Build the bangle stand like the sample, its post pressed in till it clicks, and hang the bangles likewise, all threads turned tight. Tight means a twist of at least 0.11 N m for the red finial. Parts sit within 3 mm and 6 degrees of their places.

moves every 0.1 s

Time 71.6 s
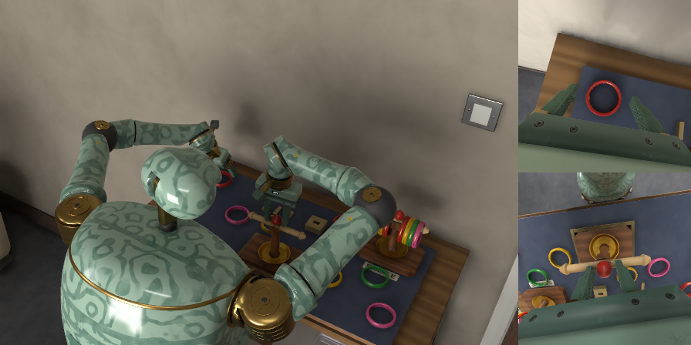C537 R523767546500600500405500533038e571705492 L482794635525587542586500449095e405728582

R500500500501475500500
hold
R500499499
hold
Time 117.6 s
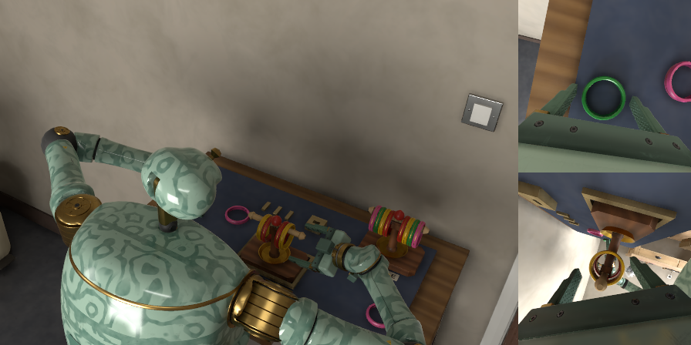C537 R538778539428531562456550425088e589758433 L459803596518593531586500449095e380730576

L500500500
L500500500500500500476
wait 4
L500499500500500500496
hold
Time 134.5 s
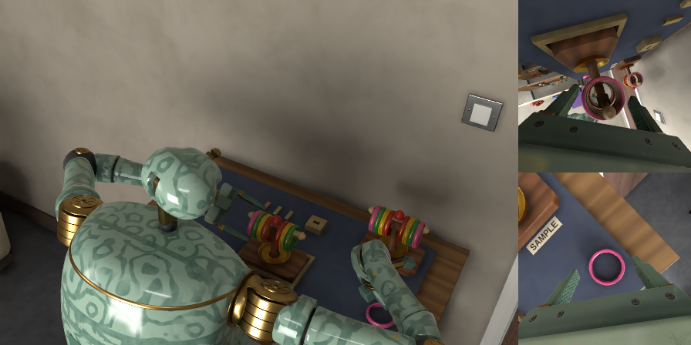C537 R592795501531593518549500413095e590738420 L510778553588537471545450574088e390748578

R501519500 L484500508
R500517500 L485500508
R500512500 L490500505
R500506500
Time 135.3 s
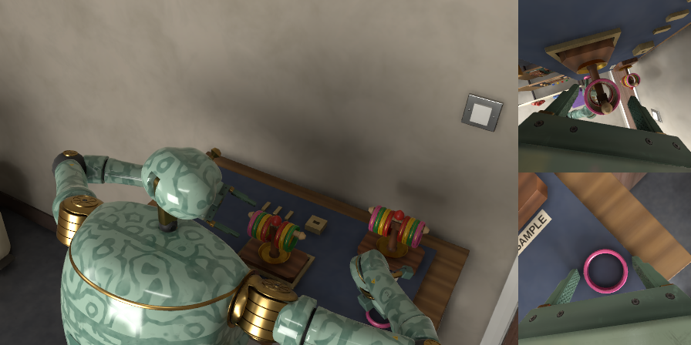C537 R592803501531593517549500413093e590740421 L504778557588537471545450574088e384749575

hold
R499499499
hold
R500499500500500500496
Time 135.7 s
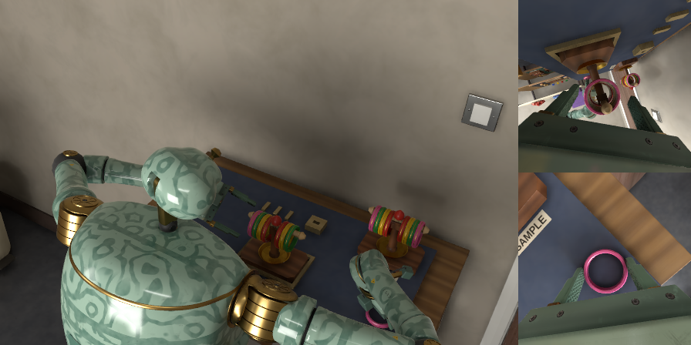C537 R592803501531593517549500413075e590740421 L504778557588537471545450574088e384749575

hold
hold
hold
R499488499 L497498500500500500520
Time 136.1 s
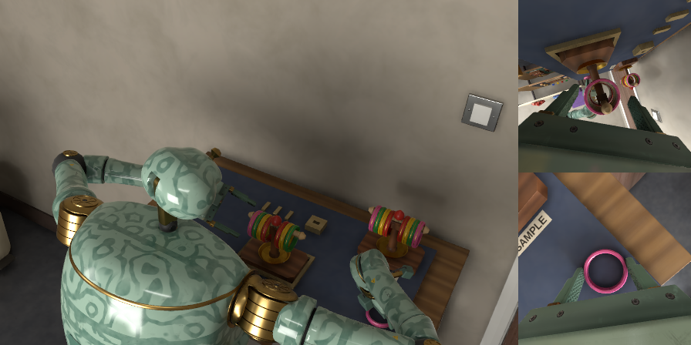C537 R592802501531594517549500413075e590740421 L504778557588537471545450574088e384749575

R496478501501500502500 L495496501
R487475507503503511500 L492495502
R478477514506505520500 L490494502
R473482517507506526500 L487492503
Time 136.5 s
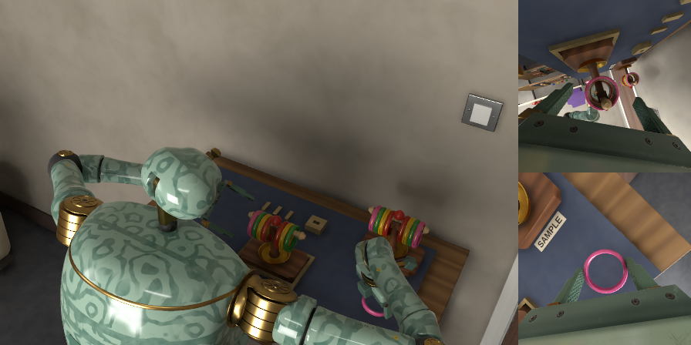C537 R587793504518596521544511411075e591738421 L501776558588537471545450574108e381748574

R471487517507507527500 L485491504
R471490517507507527500 L483489504
R473490518507507527500 L482489504
R474489517507507528500 L482488504
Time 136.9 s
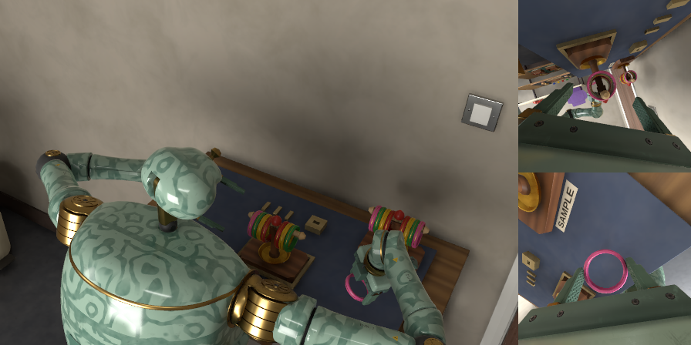C537 R575788512483593531526535410075e591739422 L494772560588537471545450574108e374746571

R474488517508507528500e500499499 L482488505
R474488517508508527500 L483489505
R475487517507508527500 L484490504
R475487517507507527500 L486491503
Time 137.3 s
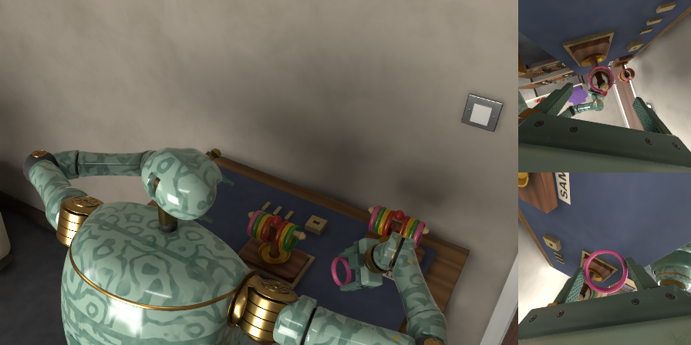C537 R564783519453576545498550413075e591740422 L487767563588537471545450574108e367744568

R476486517507507527500 L488492503
R476486517507507527500 L489493503
R476486517507507526500 L491494502
R475488517507507523500 L492495501
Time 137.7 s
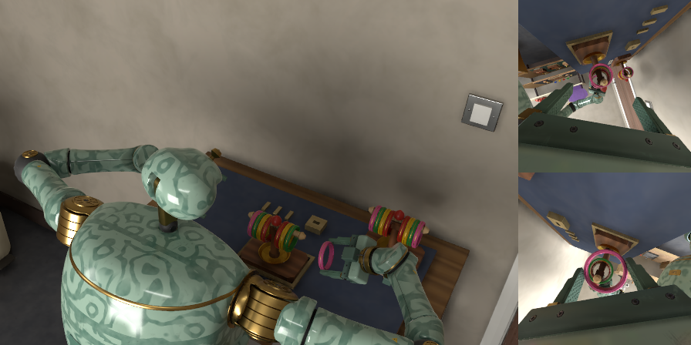C537 R554777527433548558469553421075e591744423 L483764564588537471545450574108e363742565

R476490516505505519500 L494495501
R480493513503503512500 L495496501
R485496509 L496498501
R491499504
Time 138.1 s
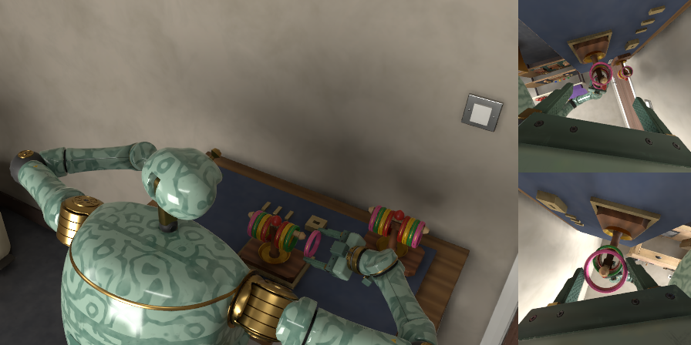C537 R546774533429531564455550426075e590749426 L480763565588537471545450574108e361741564

R497500501500500500500 L499499500
hold
hold
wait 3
R494500504500499500500
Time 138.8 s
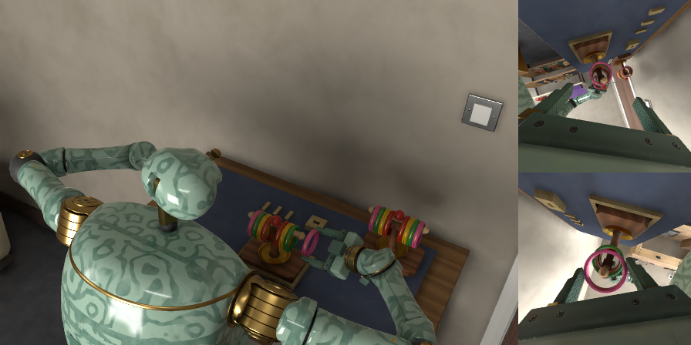C537 R545774534429531564455550426075e591749427 L480762565588537471545450574108e361741564

R488502509501498500500
R483503511
R482504510
R485504507
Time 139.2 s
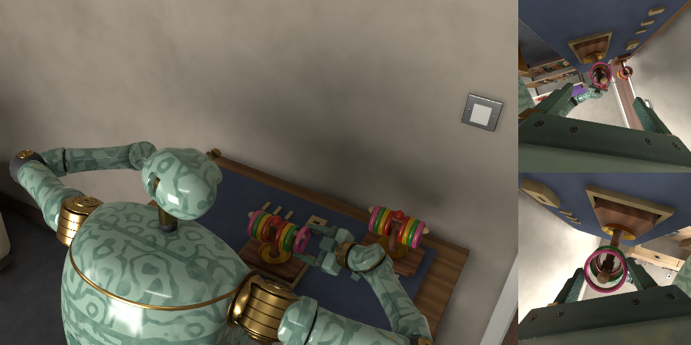C537 R539776538428531562457551425075e591753432 L480762565588537471545450574108e361741564

R490504505
R495504503
R499504501
R500503499
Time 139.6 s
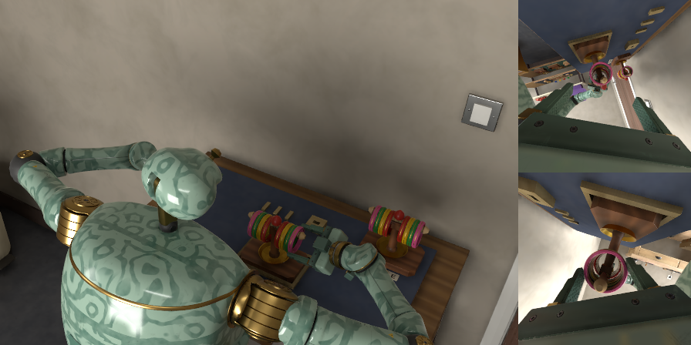C537 R536778540428531563457551425075e590755434 L480762565588537471545450574108e361741564

hold
hold
hold
R500499500499500500514
hold
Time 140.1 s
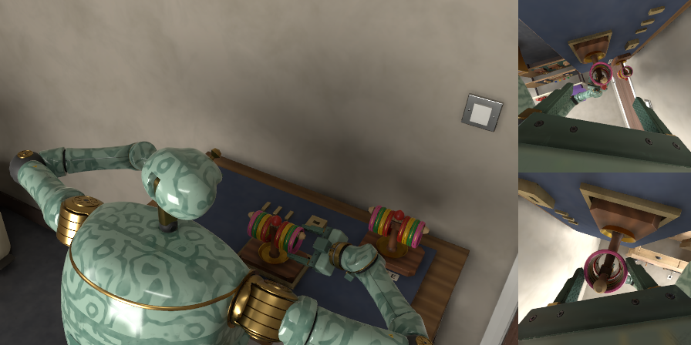C537 R536778540428531562456550425086e590755434 L480762565588537471545450574108e361741564

hold
hold
R504500497
R512499493
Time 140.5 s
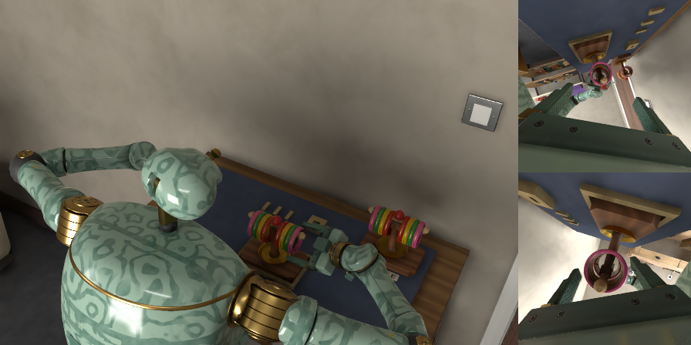C537 R537778539428531562457550425089e590754434 L480762565588537471545450574108e361741564

R520494486
R525486478
R526478473501500500519
R525472472
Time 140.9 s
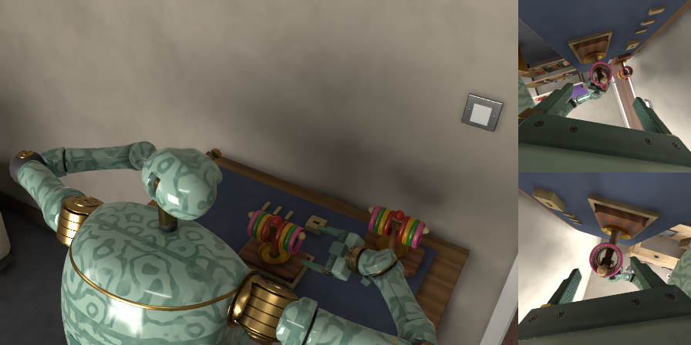C537 R547773531429531563456550425089e590747424 L480762565588537471545450574108e361741564

R525468474
R525466477
R523468482
R520472488
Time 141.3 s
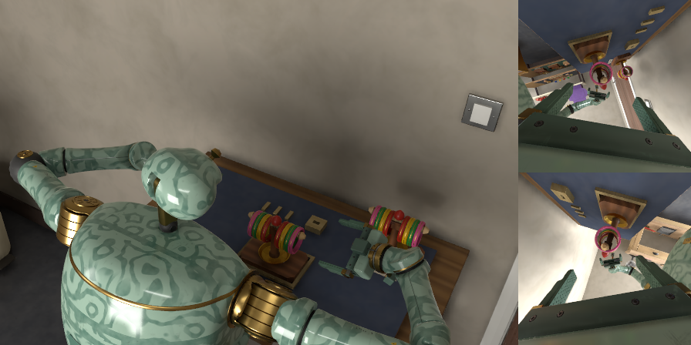C537 R557759521429531563456550425108e588736414 L480762565588537471545450574108e361741564

R516477493
R511484497
R506490499
hold
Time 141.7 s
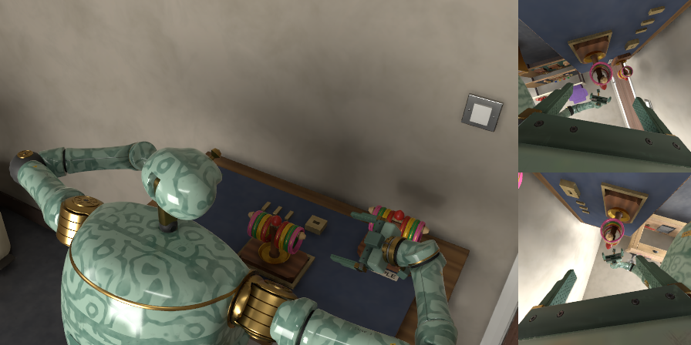C537 R562752519428531563457550425108e588734413 L480762565588537471545450574108e361741564

hold
R500500500
hold
hold
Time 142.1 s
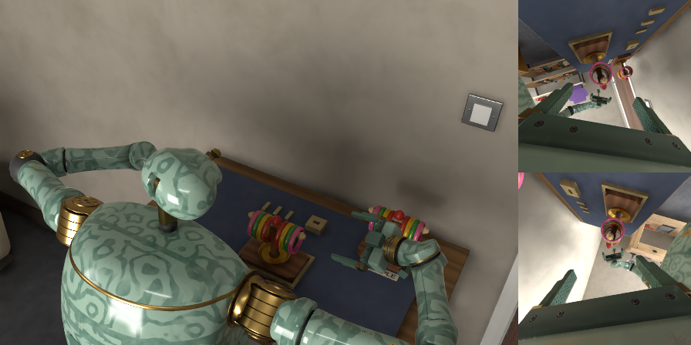C537 R563752519428531563457550425108e588734413 L480762565588537471545450574108e361741564

hold
hold
hold
hold
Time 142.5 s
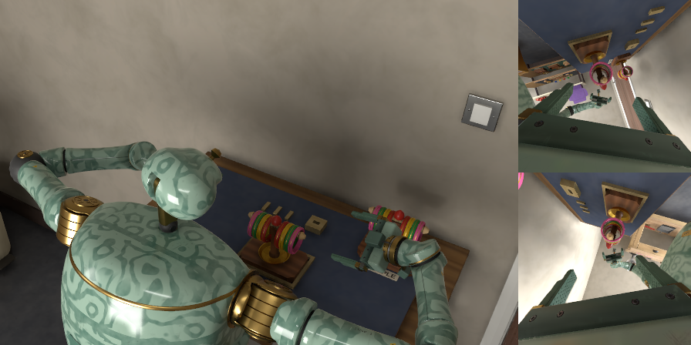C537 R563752519428531563457550425108e588734413 L480762565588537471545450574108e361741564

done
